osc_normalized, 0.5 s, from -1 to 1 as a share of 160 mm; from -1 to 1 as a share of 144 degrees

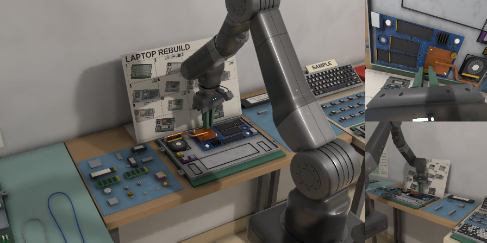R 590 4 41, 0 0 -100, -33 94 0, 12. Base. Camera -507 653 835, 76 -38 -52, -45 -89 -1

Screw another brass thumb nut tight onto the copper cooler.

[-0.001, 0.005, 0.058, 0.000, 0.000, 0.000, 0.51, 0.000, 0.000, 0.000]
